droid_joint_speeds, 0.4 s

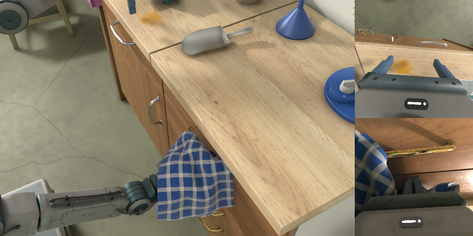R joints 15 3 48 -1 32 3, 715 -272 661, 100 0 9, 0 100 0, 5. L joints 48 0 68 0 -116 0, 724 240 884, 0 0 -100, 0 100 0, 110. Torso joints 717. Camera 434 -738 1452, 27 61 -75, 89 -46 -5

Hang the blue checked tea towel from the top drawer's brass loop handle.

[-0.15, -0.03, 0.00, 0.01, 0.02, -0.04, 1.00, 0.00, 0.00, 0.00, 0.00, 0.00, 0.00, 0.00, 0.000]
